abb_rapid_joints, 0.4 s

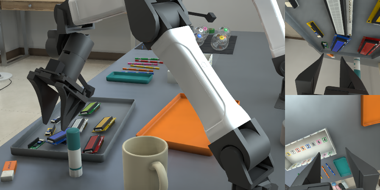R joints 0 25 76 80 89 0, 397 -296 114, -1 2 -100, -1 100 2, 75. L joints 18 44 62 81 131 107, 503 243 55, 11 66 -75, -99 9 -7, 51. Camera -25 872 401, 42 -85 -33, -90 -44 -1
T_ROB_R: MoveAbsJ [0.2,25.0,75.5,80.0,88.9,-0.2], vmax, fine, tool0;
T_ROB_R: g_MoveTo 75.0;
T_ROB_L: MoveAbsJ [17.7,43.9,62.2,81.0,131.2,106.8], vmax, fine, tool0;
T_ROB_L: g_MoveTo 51.0;

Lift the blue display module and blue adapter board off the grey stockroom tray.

T_ROB_L: MoveAbsJ [17.9,45.0,61.8,81.2,131.3,105.8], vmax, fine, tool0;
